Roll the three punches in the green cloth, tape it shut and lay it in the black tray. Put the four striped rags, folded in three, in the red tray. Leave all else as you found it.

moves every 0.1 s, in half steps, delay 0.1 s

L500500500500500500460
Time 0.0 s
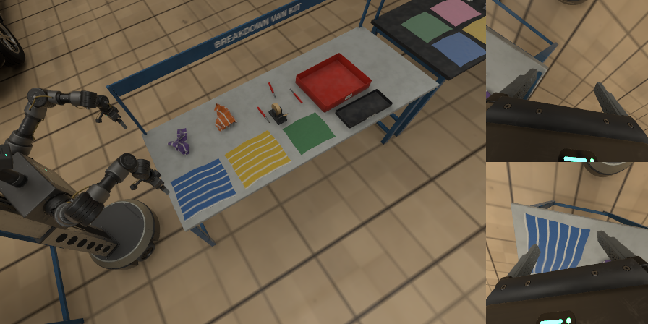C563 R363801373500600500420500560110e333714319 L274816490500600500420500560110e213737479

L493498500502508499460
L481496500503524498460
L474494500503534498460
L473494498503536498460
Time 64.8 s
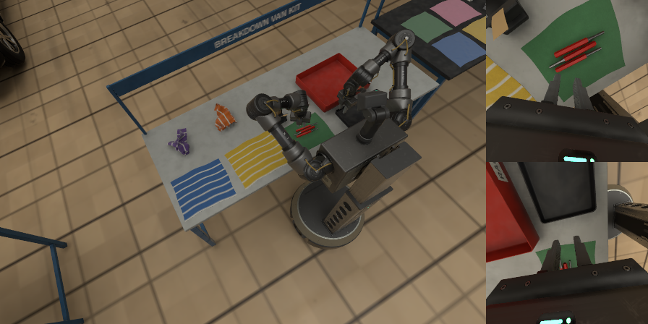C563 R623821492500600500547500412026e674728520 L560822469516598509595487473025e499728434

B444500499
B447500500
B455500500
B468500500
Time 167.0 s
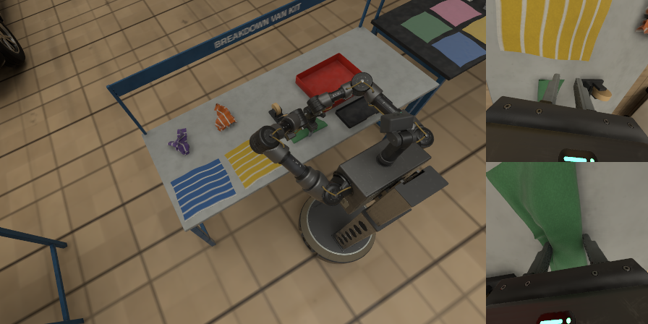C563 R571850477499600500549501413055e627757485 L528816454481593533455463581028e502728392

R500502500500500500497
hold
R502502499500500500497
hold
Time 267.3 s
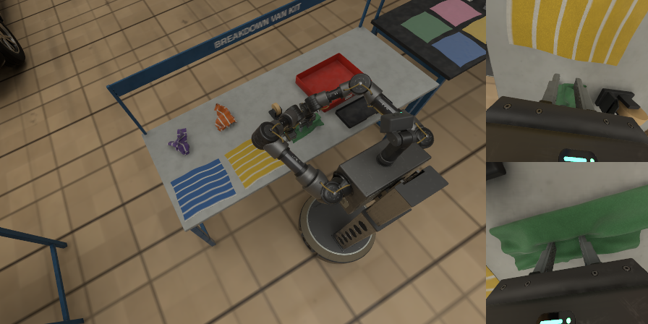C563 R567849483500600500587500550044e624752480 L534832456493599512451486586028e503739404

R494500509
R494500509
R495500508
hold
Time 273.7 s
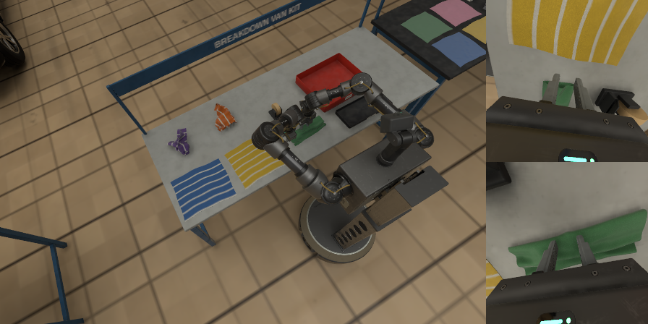C563 R567846485500600500587500549037e625753482 L534832456493599512451486586028e503739404

hold
R502496499499498498490 L506500501500500500497
R502488499 L509500503497500499500
R503478498 L515500505
R505474497498502501500 L520500506497500499500
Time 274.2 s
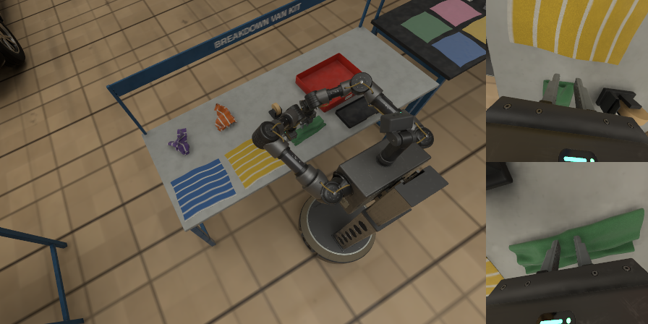C563 R567845485501600500587499550027e625752481 L535832456493599511451487586025e504739405

R509478499498514501500 L522502505497500499500
R512484500500528500500 L522502505
R513490499500536500500 L522504505496502498500
R518492495500536500500 L522502505
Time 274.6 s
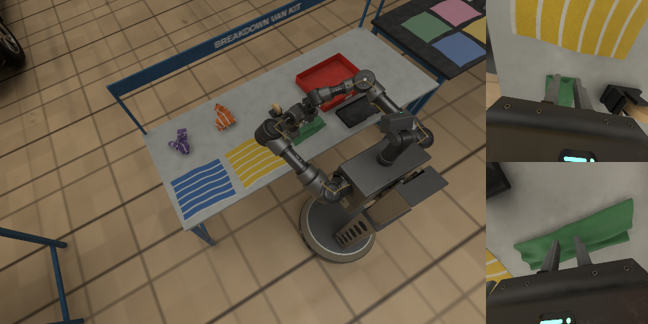C563 R569840484500600500593500538027e627750483 L540832458494599510451489586025e507740408

R524492496500536500500 L520502506496500498500
R526492495499536498500 L522502505
R526494495499538498500 L522504505497498499500
R527496494500538500500 L522506505496498498500
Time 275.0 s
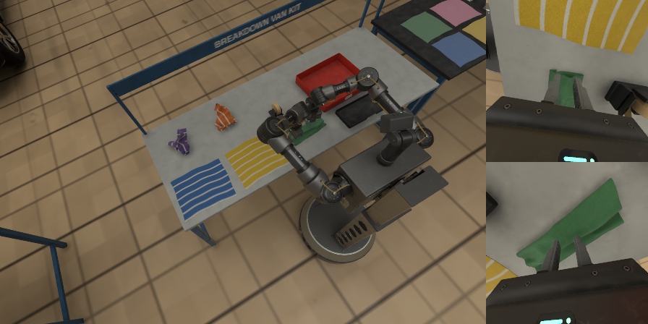C563 R574839483500600499599500512027e632750486 L544833459495600507451491587025e509740411

R527498494500536500500 L522506505
R526498495500536500500e521490510 L524504504498498497500
R522498493500536500500e517480504 L523504502496498498500
R519498493500536500500e514486503 L521506503496498498500
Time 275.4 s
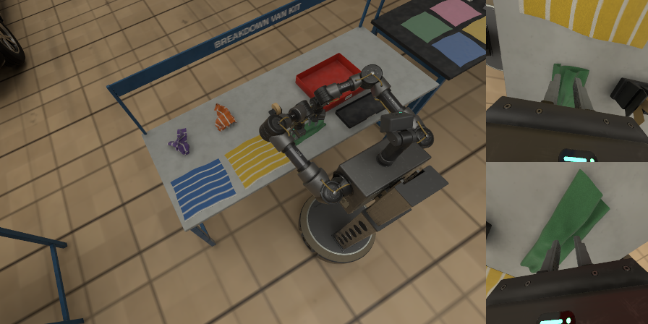C563 R579838483500600500599500485027e637750489 L549834460497600505449494586025e512741415

R517500494499536498500 L521508503496496498500
R514500496499536498500 L521510503
R512502497500536500500 L522510505496498498500
R511504495500536500500e512500507 L521508503496498498500
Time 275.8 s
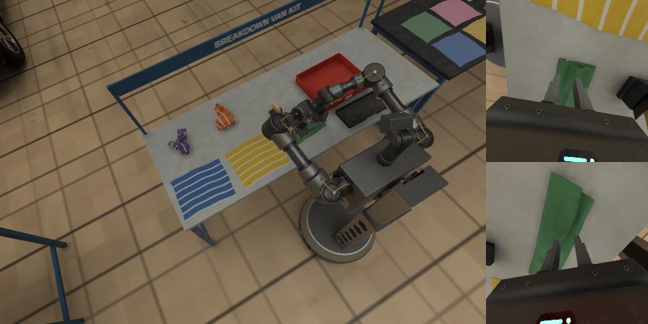C563 R583838481500600499591500459027e640748491 L553836460498600502448497585025e515743418

R513506494500536500500e508492502 L519508504
R511506495500536500500e508494502 L518510503499498498500
R511508495500536500500e509504506 L517512504
R509510496500536500500 L516512506
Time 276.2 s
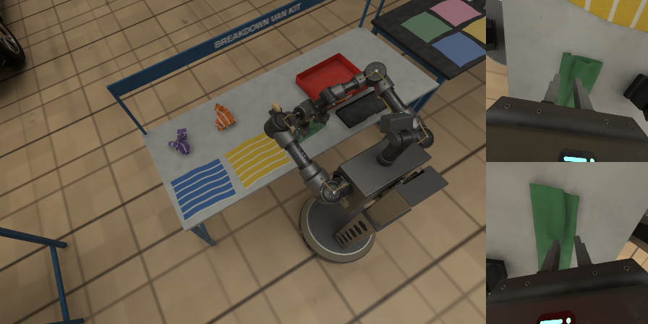C563 R585840480500600500578500437027e642748491 L557838461499600500446500584025e518745421

R508512495500536500500 L516516506
R508512495500536500500 L515516505
R507510496500530500500 L511514502
R505506497500522500500 L507510503
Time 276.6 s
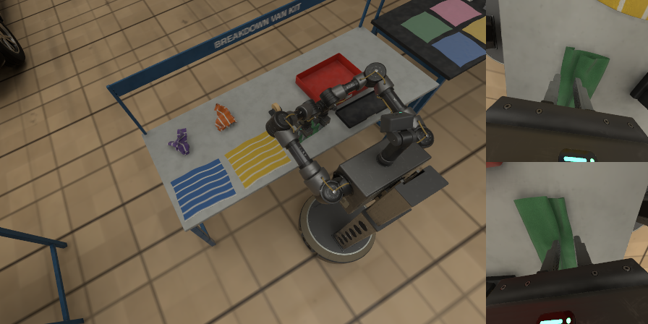C563 R587842479500600500559500419027e643751493 L560841462499600500446500584025e520747423

L504506502
hold
hold
hold
R501502494500500500529 L504500495500500500531
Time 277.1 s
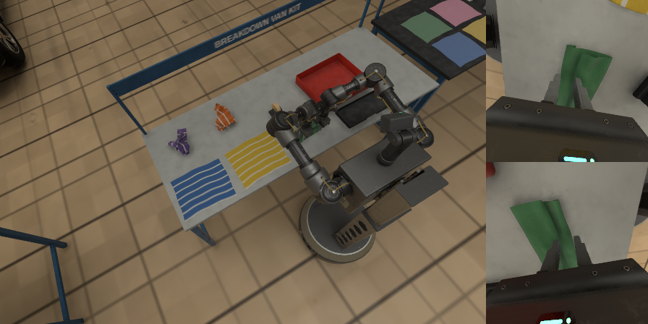C563 R587843479499600500553500415027e643752494 L561842463500600500446500584025e520748424

R503506491 L506504491
R507508486 L510508486e503498501
R509510485 L511510484
R509510485 L511508484
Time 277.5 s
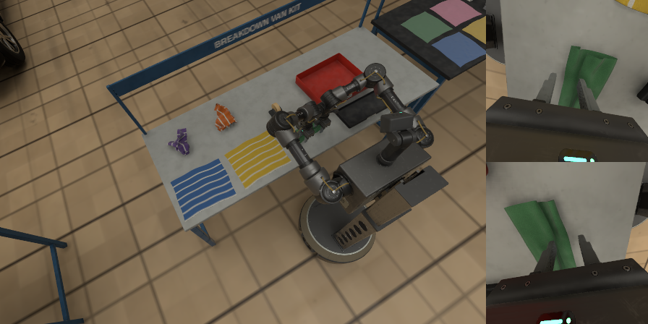C563 R588844477499600500553500415050e643753494 L563843461500600500446500584048e521748424

R507510488 L509510485499500498500
R503510491499502498500 L508510490
R503510493 L506510494
R501510497 L502510496
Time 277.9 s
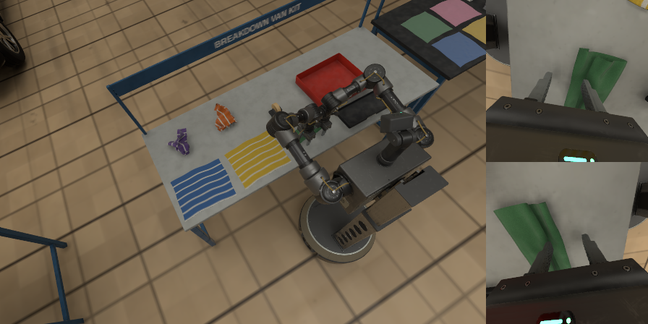C563 R590846475500600499552499415056e643754494 L565845458500600500446500584056e520749425

R502510499 L501510497
R500510500 L500510500
R500508500 L500510500
R500508500 L500510500
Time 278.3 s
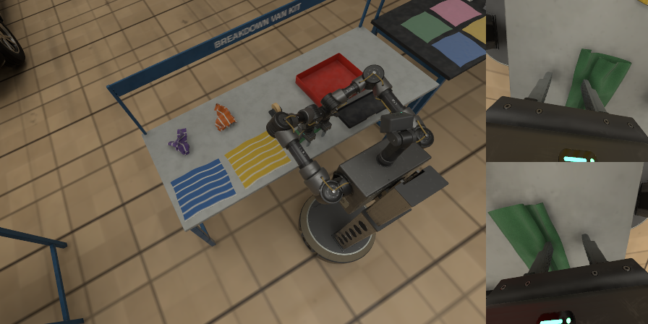C563 R590848475500600499552499415056e643756495 L565848458500600500446500584056e520751425

R499506503 L500508500
L499504503
R498502501
L498500501
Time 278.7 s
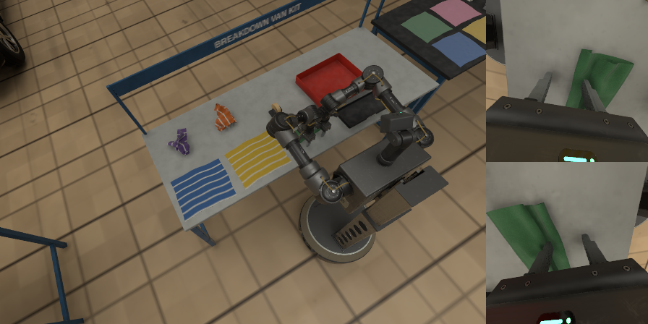C563 R590849475500600499552499415056e643757495 L565849458500600500446500584056e520752426

R500500500
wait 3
R500500500 L500502500
R500502500
L500504500
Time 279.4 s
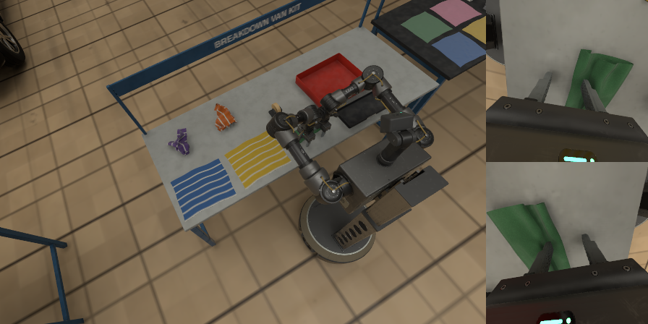C563 R590849475500600499552499415056e643757495 L564849458500600500446500584056e520752426

R500504500
hold
hold
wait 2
R500502504 L500502504
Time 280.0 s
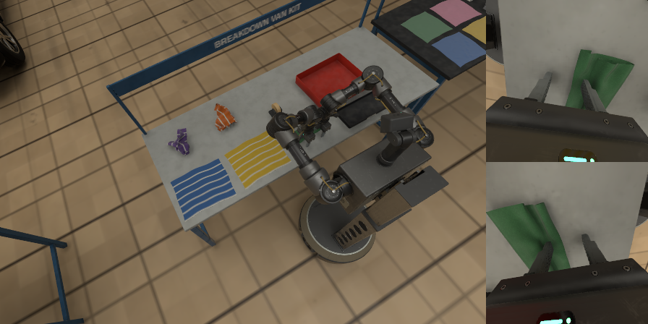C563 R590850475500600500552500415056e642757495 L564850458500600500446500584056e520753426

R499502510 L499504510
R499502513500500500500 L499504513
R497502514 L497504514
R497504514 L497504514
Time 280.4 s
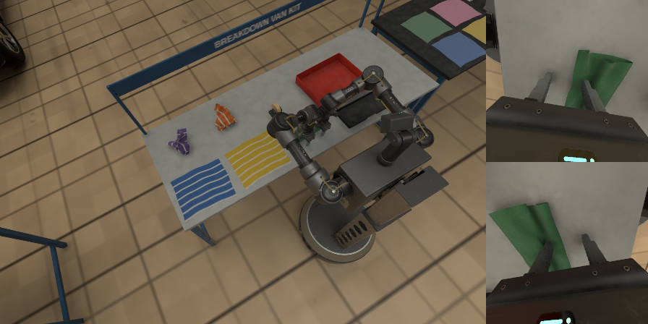C563 R589850476500600500552500415056e643757495 L564850460500600500446500584056e521753426

R497502514 L497504514
R499502513 L499504513
R500504514 L499504513
R500504514 L497504514
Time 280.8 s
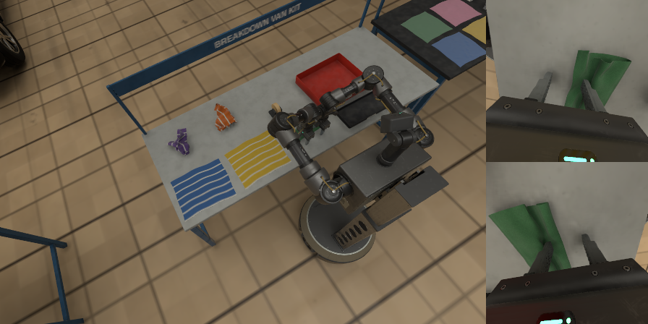C563 R589850479500600500552500415056e643758495 L564850462500600500446500584056e522753427

R499502513 L497504514
R497502514 L499504513
R498504516 L497504514
R499504513 L497504514
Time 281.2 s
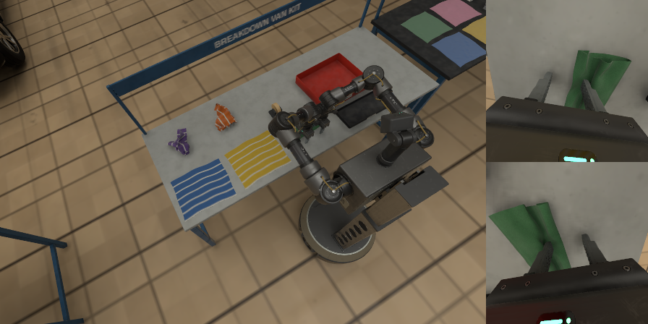C563 R588850482500600500552500415056e644758495 L563850465500600500446500584056e523753428

R499504513 L497504514
R497504514 L499504513
R499504513 L499504513
R499504510
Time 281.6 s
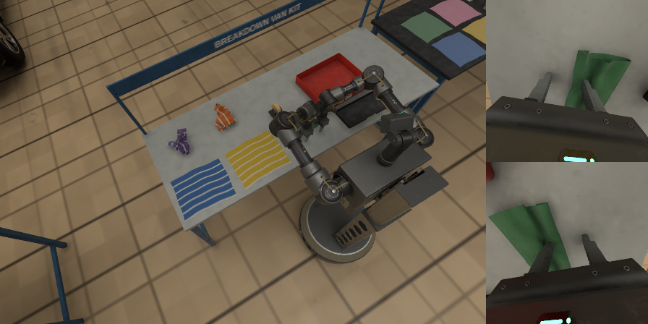C563 R588850484500600500552500415056e644758495 L563850468500600500446500584056e524754428

R500504504
hold
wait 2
R500502500 L499502503
R500500500 L499500503
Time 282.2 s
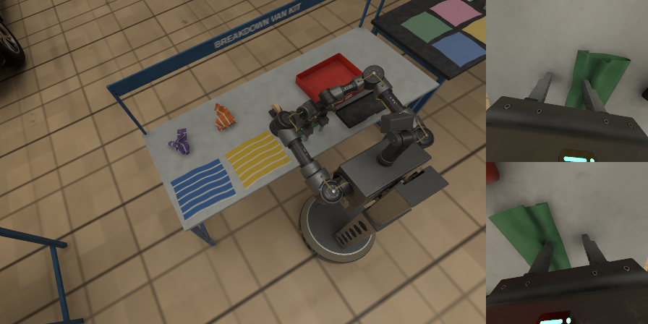C563 R588850485500600500552500415056e644758496 L563850468500600500446500584056e524754429

R500498500 L500498500
R500496500 L500496500
R498496501 L498496501
L498498504
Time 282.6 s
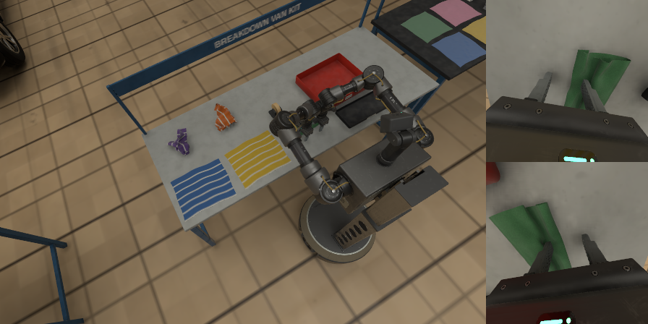C563 R588849485500600500552500415056e644758495 L563849469500600500446500584056e524754429

R498498504 L497500507
R497500507 L495500508
R497502507 L497500507
L498502504
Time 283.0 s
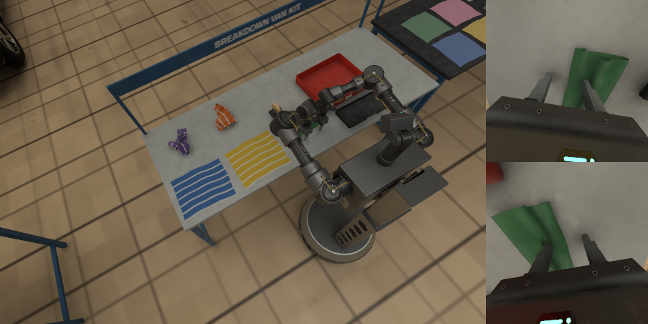C563 R587849486500600500552500415056e644757495 L562849470500600500446500584056e525754429

R498502501 L498504501
R500504500 L500504500
hold
hold
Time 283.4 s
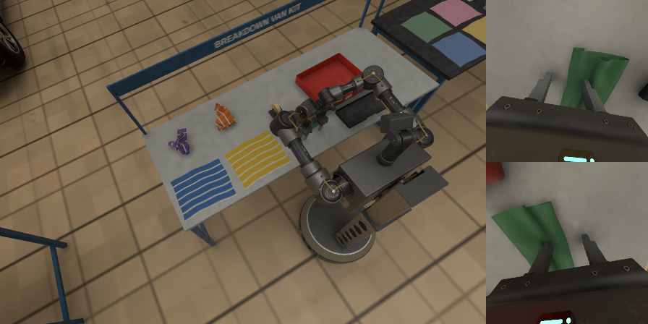C563 R587849487500600500552500415056e643758495 L562850470500600500446500584056e525754429

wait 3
R500502500 L500502500
L500504500
hold
R498504501
hold
hold
R500502500
R502502496 L502504496
R505504490 L503504491
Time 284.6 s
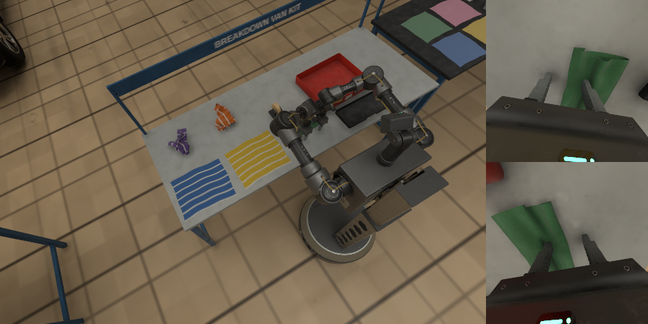C563 R587850487500600500552500415056e643758495 L562850470500600500446500584056e525754429

R510502482 L508502483
R511502476 L511502476
R513502472 L513504472
R514502470 L514502470
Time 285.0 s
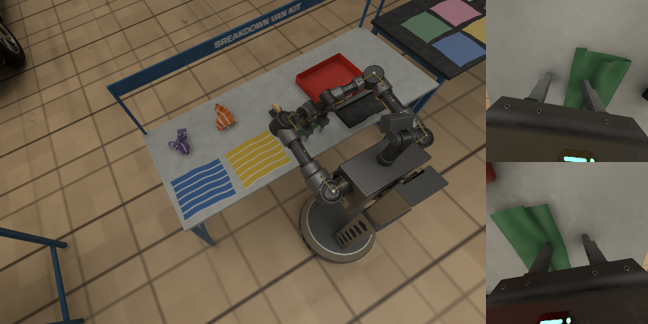C563 R589850484500600500552500415056e644758496 L563850467500600500446500584056e524754428

R515502469 L514502467
R515502469 L513504468
R515502469 L514502470
R517502468 L515502469
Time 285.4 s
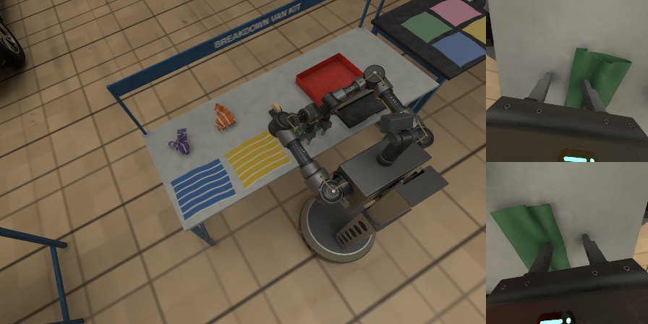C563 R591850477499600500552500415056e645758496 L566850461500600501446499584057e522754428

R515502469 L515502469
R515502469 L514502467
R515502469 L513504468
R514502467 L514502470
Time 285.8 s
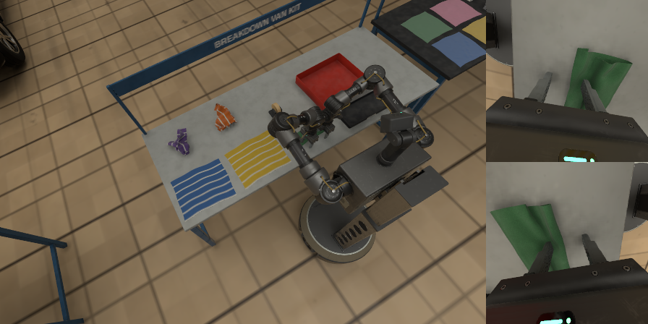C563 R595850471500600500552500415056e645758496 L569850455500600500446500584056e522754427

R514502467 L515502469
R515502469 L515502469
R515502469 L515502469
R515502469 L515504469
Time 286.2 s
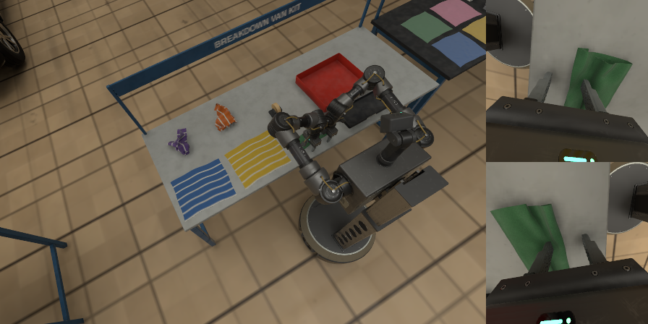C563 R598850465500600500552500415056e645758496 L572850449500600501446500584056e522754427

R514502467 L514502467
R514502467 L513502468
R514502467 L514502470
R515502469 L515502469
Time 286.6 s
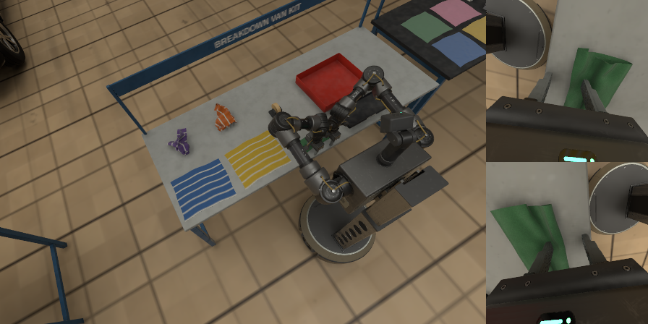C563 R601850458500600500552500415056e643759495 L575850443500600501446499584056e522754428

R515502469 L515502469
R515502469 L515502469
R515502469 L514502470
R514502470 L514502470
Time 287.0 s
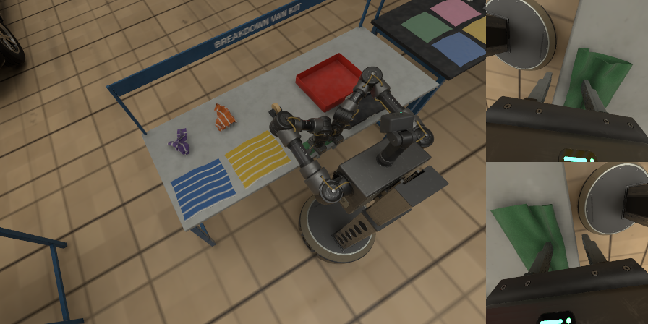C563 R604850452500600500552500415056e641759494 L578850437500600500446500584056e524754429

R513502472 L513502472
R511502476 L511502476
R509502480 L509502480
R506502484 L507502486
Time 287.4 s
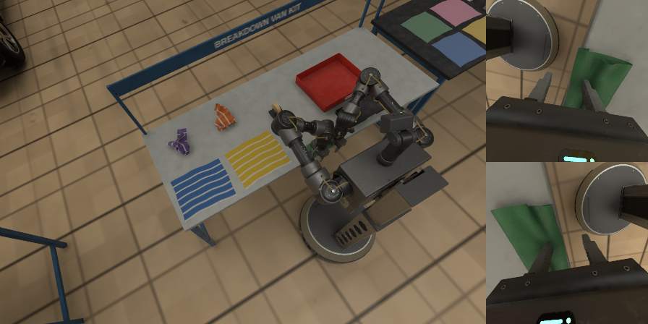C563 R606850446500600500552500415056e638759493 L580850431500600500446500584056e526754430

hold
R502502496 L502504496
hold
hold
